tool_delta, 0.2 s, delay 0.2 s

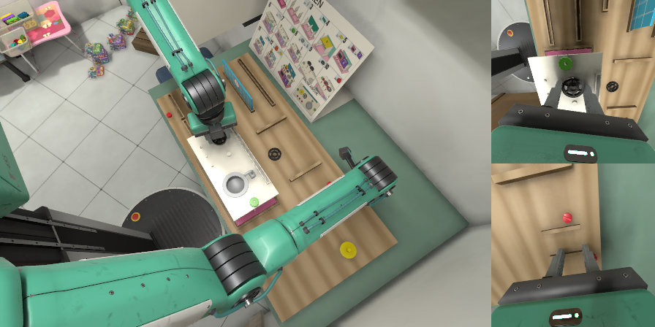R 251 767 175, 0 100 0, 86 0 52, 35. L -112 657 330, 0 100 1, 96 0 29, 41. Base. Camera 1620, -5 93 35, 100 6 0

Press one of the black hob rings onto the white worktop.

R500500500 L500500503500499500490 B500500500
